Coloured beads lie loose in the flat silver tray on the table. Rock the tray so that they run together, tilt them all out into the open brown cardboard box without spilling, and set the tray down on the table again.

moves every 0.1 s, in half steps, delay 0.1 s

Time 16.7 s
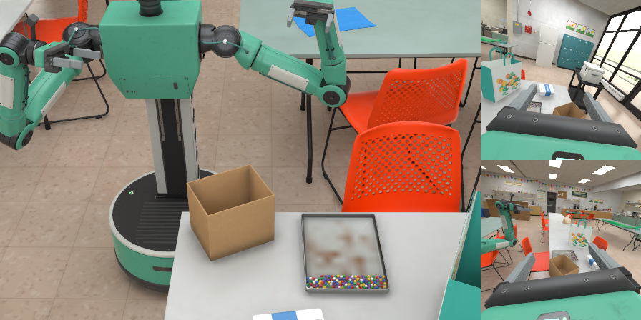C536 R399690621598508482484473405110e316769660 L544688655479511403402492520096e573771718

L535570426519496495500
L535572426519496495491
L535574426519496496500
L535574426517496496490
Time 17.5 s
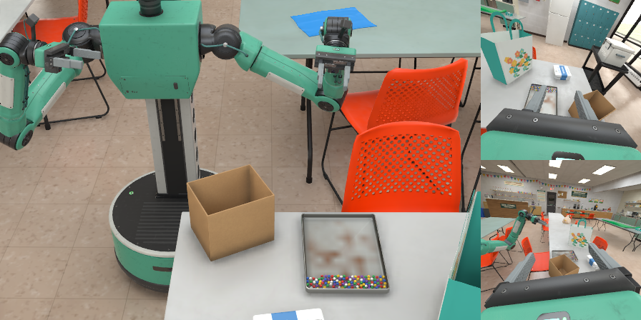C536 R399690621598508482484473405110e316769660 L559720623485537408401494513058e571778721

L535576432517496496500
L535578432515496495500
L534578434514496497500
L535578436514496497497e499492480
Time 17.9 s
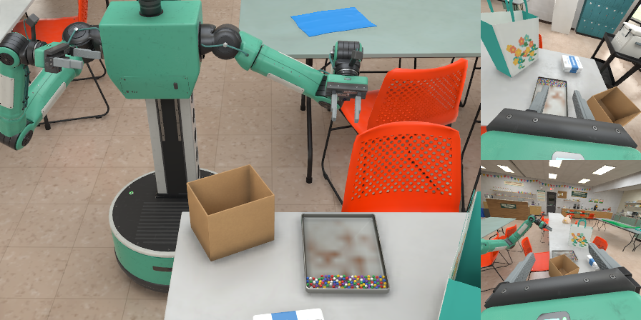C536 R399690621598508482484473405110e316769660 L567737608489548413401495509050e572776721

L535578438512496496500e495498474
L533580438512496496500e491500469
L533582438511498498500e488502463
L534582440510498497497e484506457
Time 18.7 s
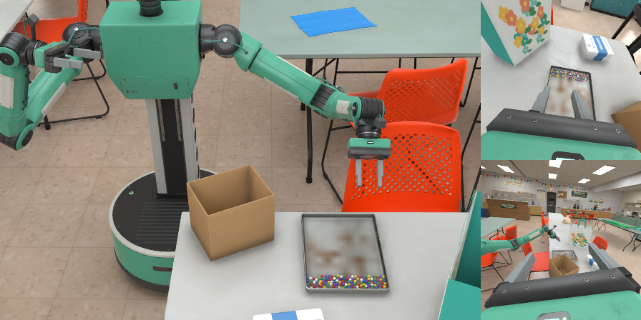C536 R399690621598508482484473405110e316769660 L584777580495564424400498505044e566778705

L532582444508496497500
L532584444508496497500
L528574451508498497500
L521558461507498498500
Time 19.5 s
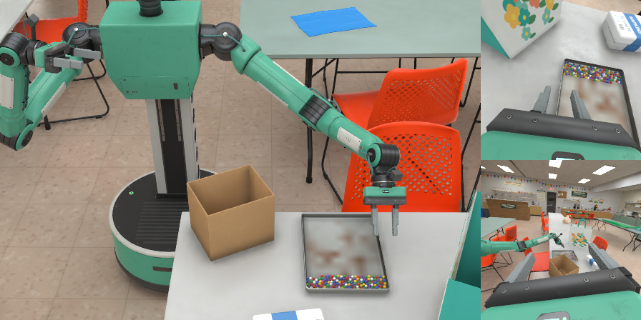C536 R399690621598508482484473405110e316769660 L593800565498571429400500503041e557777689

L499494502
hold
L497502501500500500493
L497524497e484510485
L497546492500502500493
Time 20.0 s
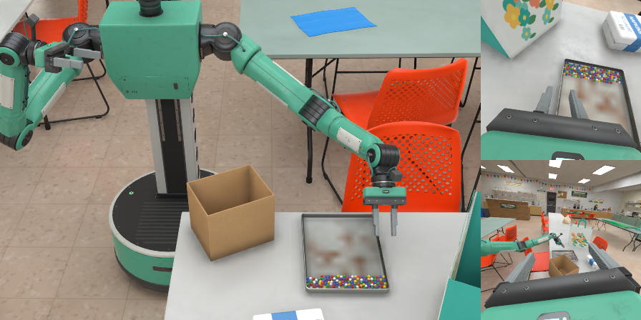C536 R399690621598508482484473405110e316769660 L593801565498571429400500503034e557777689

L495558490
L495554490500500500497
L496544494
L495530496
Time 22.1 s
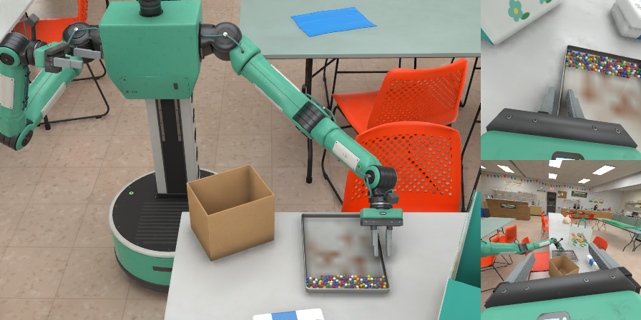C536 R399690621598508482484473405110e316769660 L592817562497571429400500503024e552781685

L499496502
hold
hold
L497496503
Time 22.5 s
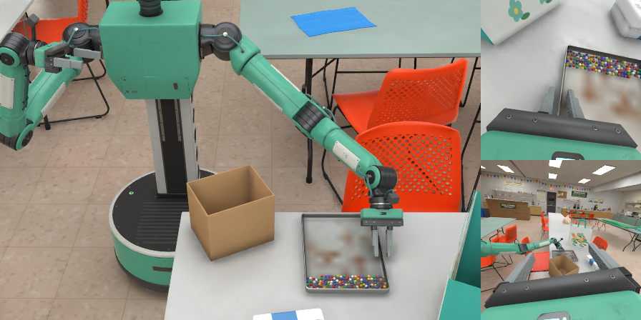C536 R399691621598508482485473405110e316769660 L592817562497571429400500503024e552781685

hold
hold
L499496502500500500476
hold
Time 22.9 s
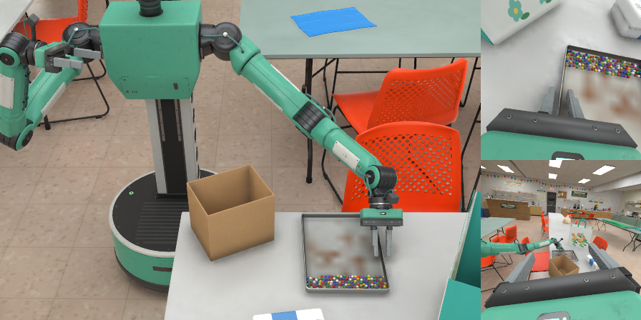C536 R399690621598508482485473405110e316769660 L592817562498571429400500503024e552781685

hold
L497494503
hold
hold
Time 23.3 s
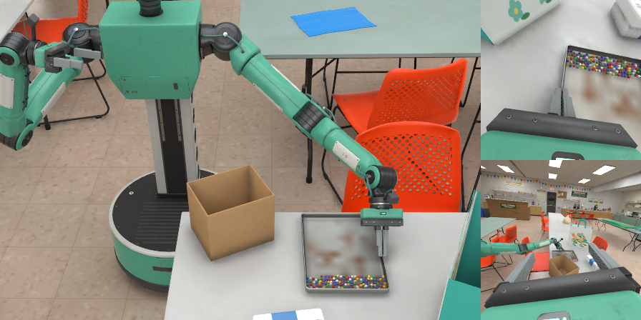C536 R399690621598508482485473405110e316769660 L592817562498571430400500503003e552781685

hold
hold
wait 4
L497476503505500493500
L497456501509500487500
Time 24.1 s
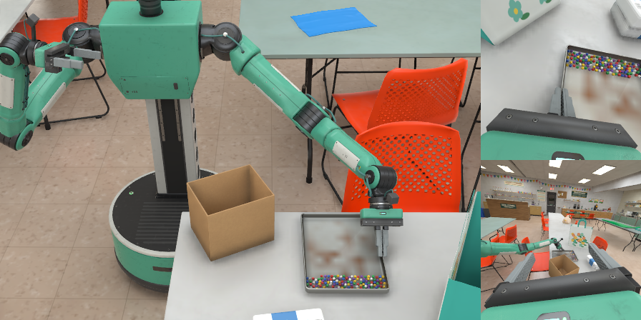C536 R399690621598508482484473405110e316769660 L592817562498571430400500503003e552781685

L496438500516502480500
L494426498517502479500
L491426495515504478500
L490438492510506480500
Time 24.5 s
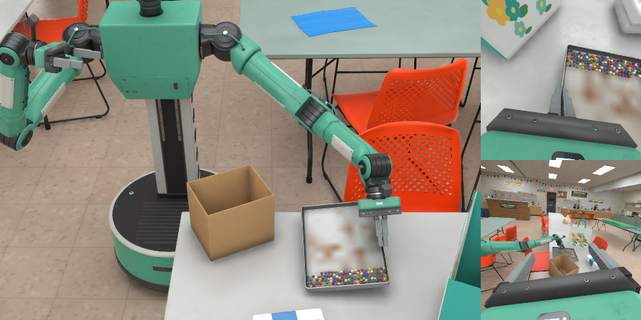C536 R399690621598508482484473405110e316769660 L591804561509578438401516506003e554775683

L488472493494508489500
L485502494475508497500
L487516499467510507500
L489504502470512512500
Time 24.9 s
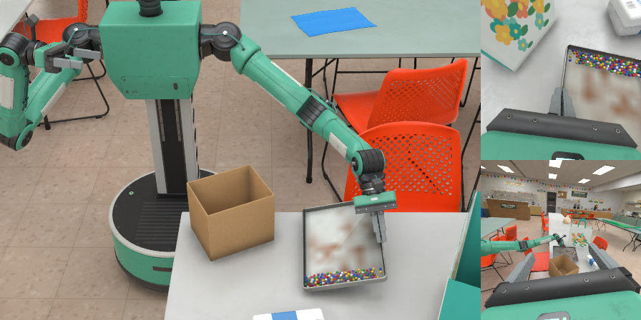C536 R399690621598508482485473405110e316769660 L589802559511570429403524509003e556777687

L489480502470512512500e499532525
L488462504469512509500
L486454508467512507500
L489452513467510507500
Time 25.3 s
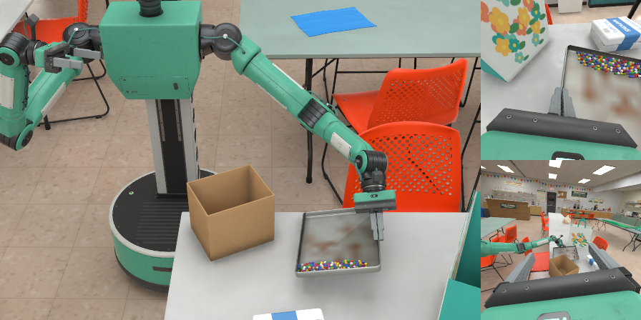C536 R399690621598508482484473405110e316769660 L587798559501555417403521513003e556782692

L492456514467510509500
L492462514468512511500
L492466514470512512500
L493468512472512511500
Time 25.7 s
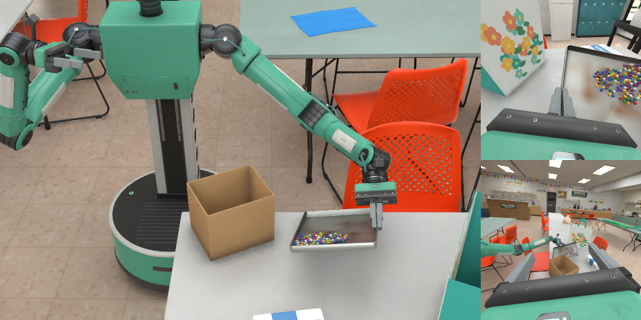C536 R399690621598508482485473405110e316769660 L585790562491534406403518516003e557787698

L489468511472514511500
L484468509474514505500
L473462509484508492500
L467454509494500476500
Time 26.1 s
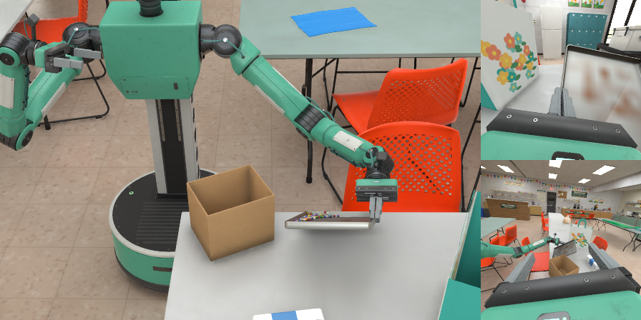C536 R399690621598508482485473405110e316769660 L583784563480516403404517522003e554792699

L461456506501496468500
L457462501504496467500
L453472493508498469500
L454476486509500471500
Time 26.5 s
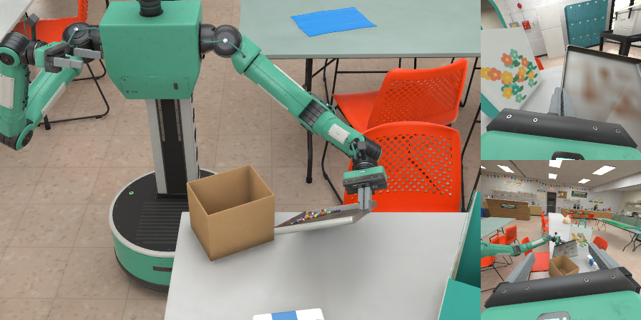C536 R399690621598508482484473405110e316769660 L574776563488524404411541521003e559789703

L461464489505502481500
L471452497499504491500e499486480
L484460502498504499500e497494486
L492480503e495498490
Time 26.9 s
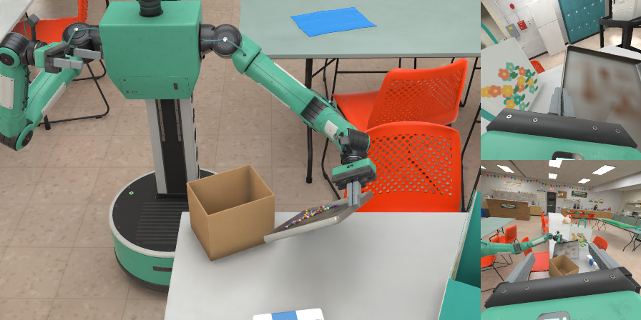C536 R399690621598508482485473405110e316769660 L568769561489527404417550524003e560785701

hold
hold
L499496504501500503500
hold
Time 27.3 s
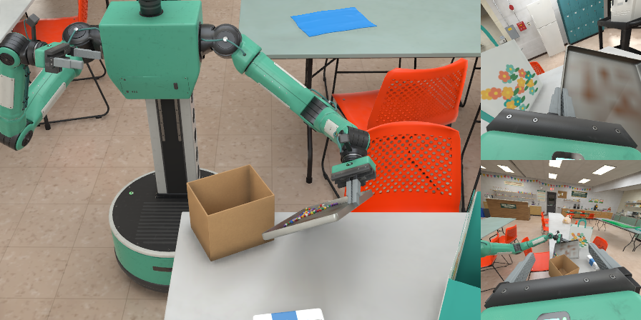C536 R399690621598508482485473405110e316769660 L568769561488527404417550524003e559785700

hold
hold
hold
hold
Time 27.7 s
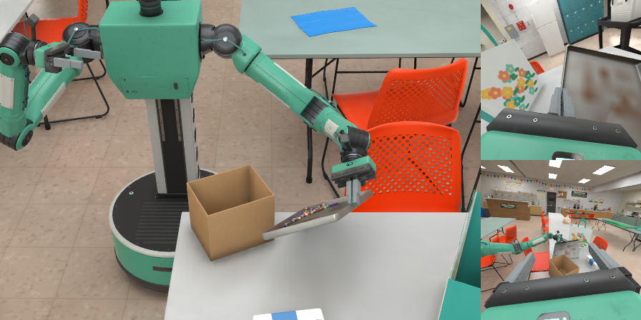C536 R399690621598508482484473405110e316769660 L568769561488527404416549524003e560785700

L497494503
R497498503500500500496
R499502502497504497500 L497476503
R504506501494510493491 L497452503
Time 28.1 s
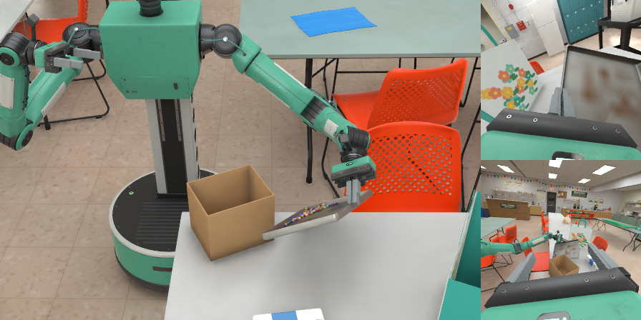C536 R399690621598508482484473405106e316769660 L567769561488527404416549524003e560785700

R506512500491518490500 L497422503
R507518498485524488492 L497400503
R510520497484524485500 L497386503
R511520498483524483491 L495384502e499456459
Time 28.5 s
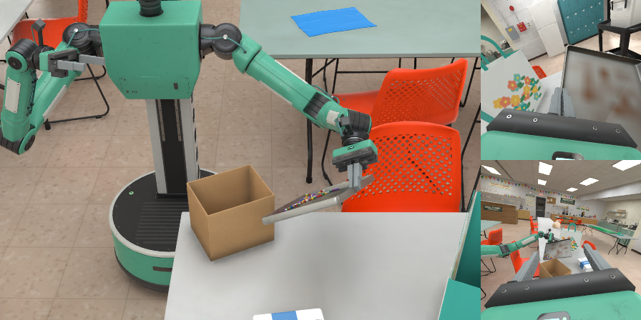C536 R401694620594497466467467412090e316778664 L567749561488527405417549524003e562777696

R513520499483524483500 L491386501e494456455
R513522499481522482489 L488388498e490454453
R515524499481520482500 L467406485499502504500
R517526500479518481486 L435432468498502506500
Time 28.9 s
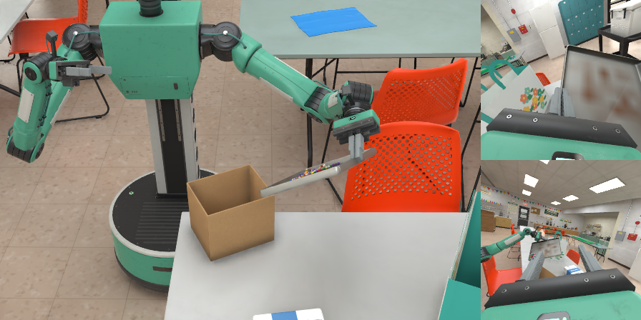C536 R405699619586480453449461423070e321791670 L564728559488527405416549525003e561767686

R522530500478514479500 L415456454498502506500
R527534502476510478483 L406468449496504505500
R535538503476500480500 L404476450496506505500
R545540507475490482485 L401478451497506507500
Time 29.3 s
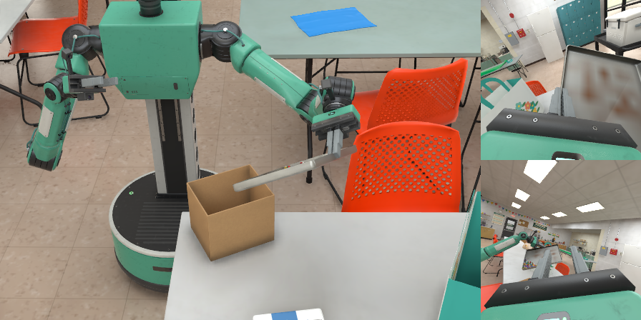C536 R412706619578459453438458434039e331806679 L546721548485525404416548526003e552764674

R547542505480480486500e486512520 L404474454495510507500e441492443
R548542504487474489486e511512511 L404466459491514507500e441494447
R549538502494470493500e552522505 L416456478483516506500
R554534504497468497490 L432446504476518506500
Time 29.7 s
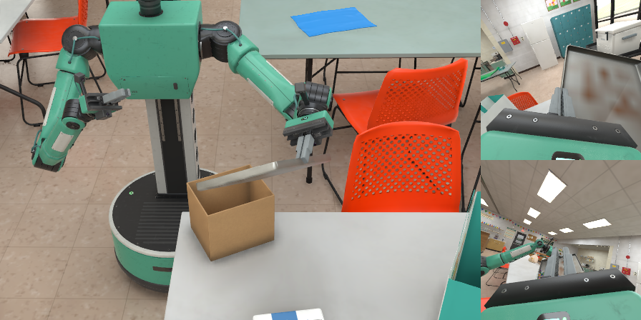C536 R421715619580448469444457429010e330809682 L529716540477519405416546529003e543763666

R555528506501466498500 L452442524470520506500
R556528505506466500500 L459442534467520507500
R556528498513470501500 L466450538469518507500
R560530495517472500500 L471452542469518507500
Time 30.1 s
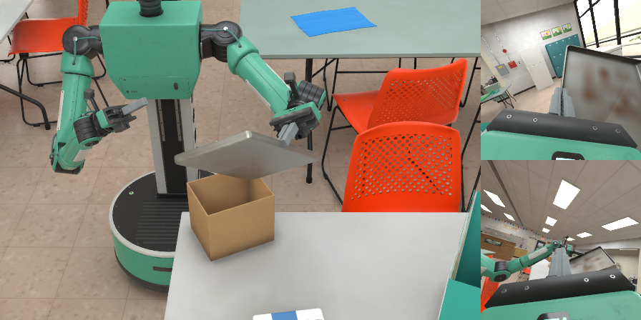C536 R433721619585448487462459417000e345813682 L519706544464498407419550530003e540767665

R565528493523478500500 L482454551467514507500
R566526489529484498500 L494456560465510508500
R564524488531492497500 L499460568465504508500
R561524487531498497500 L506464573465498508500e489554524
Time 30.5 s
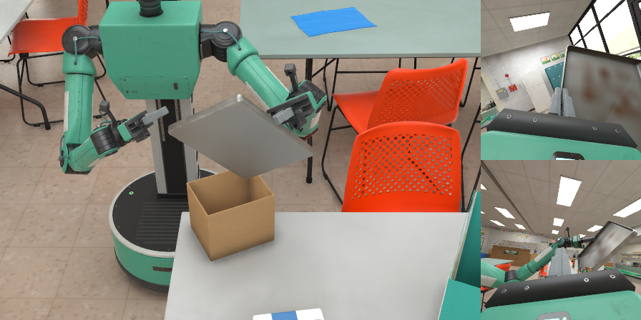C536 R447728617585449491475476406000e354812680 L516697554456474414420554525003e540774668

R555518485532504495500 L508468578465492508500e487558527
R550516483534510496500 L510474581467488509500e488560532
R546516486532514495500 L504480583467484507500e489560534
R544512487530516494500 L502484582469480503500e484558535
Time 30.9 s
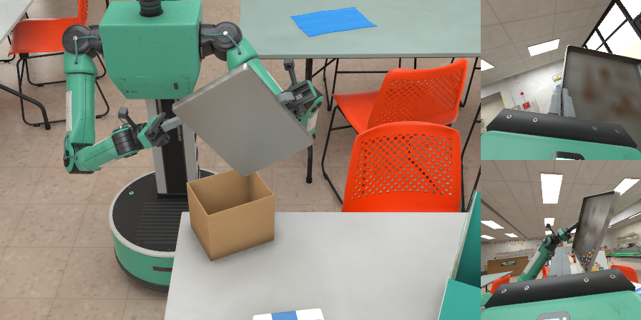C536 R459732613583451475471499404000e357812680 L518692570462452421417555507003e539785675

R543500495524512492500e422410418 L496490576473478503500e476556529
R531502493520512493500e412372402 L494492566478478502500e466552521
R522514483523518496500e445384421 L487494561478478500500e453552512
R524514483526520495500e492418448 L484496564478476500500e434556509
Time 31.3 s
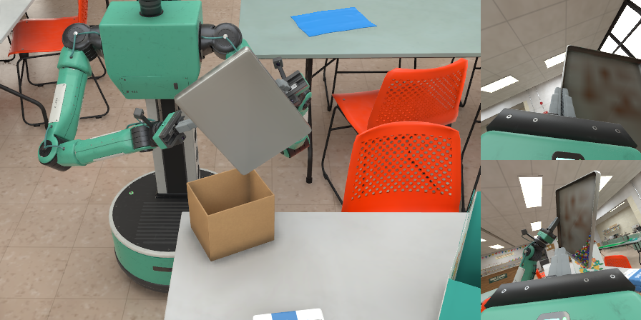C536 R467734610578453458462518409000e344795665 L518691585474439425418554483003e535797682

R533514487526520495500e526450467 L478498569478474500500e416560506
R535512488526522495500e545472477 L470500568477470498500e404558504
R533512487526522495500e555488485 L463502563478470496500e400552504
R530510488526522495500e561496491 L459502557481470495500e399544506
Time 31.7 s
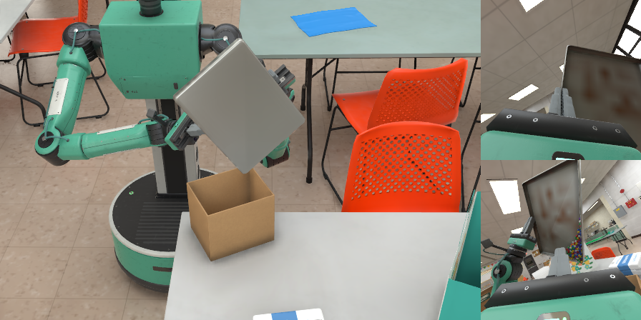C536 R474738607568460439450535421000e347783657 L513691599487429431426553459003e519809683

R530510490524522494500e563500497 L456502552482470495500e405536508
R524508492519520495500 L460500542486474497500e422528508
R517506496514514497500 L468500528490482498500e440518507
R507502498508508497500 L481496516492492499500e467508502
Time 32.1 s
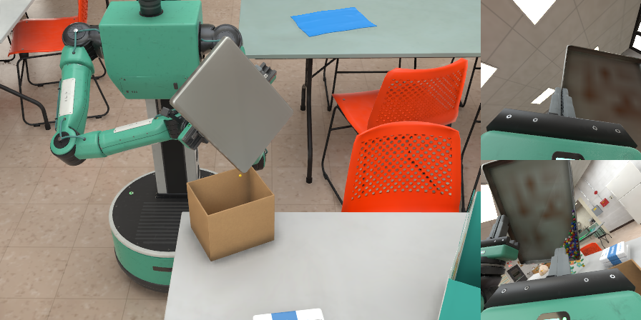C536 R480740604557468424441549436000e359782656 L505693608497423437438551440003e500817685

Le489502500
R497498501500500500500 Le501500498
Le501500498
L497494503496500500500e500500500
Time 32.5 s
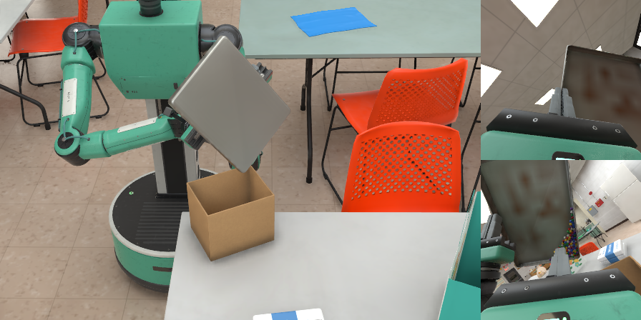C536 R481741604555470422440551438000e362783657 L504693609498422438440550438003e495818685

R499496504
hold
hold
L499494504
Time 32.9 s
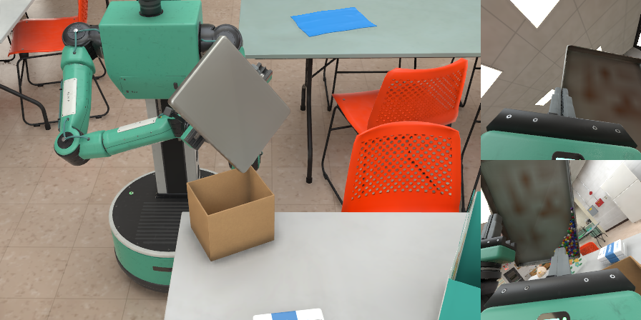C536 R481741604555470422440551438000e362783657 L504693609498421438440550438003e495818685

R496496505 L499496504
R495494507
L497496503
hold
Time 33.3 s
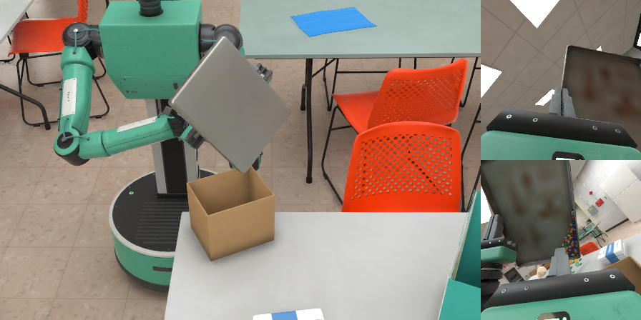C536 R481740604555470422440551438000e362783657 L504693609498421438440550438003e496818686

hold
hold
R509478476
R520458448
R527448435
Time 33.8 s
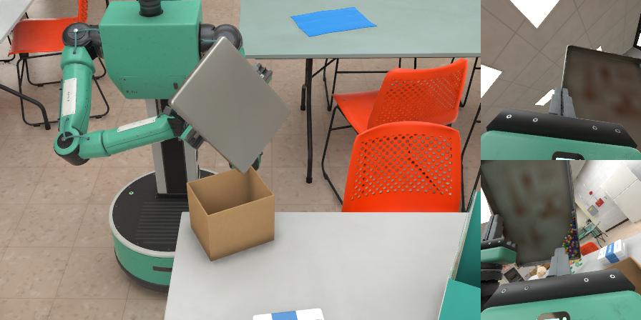C536 R481739602555469422440551438000e363781656 L503693609498421438440550438003e495818686

R526452437
R521456450
R514466463
R507480481
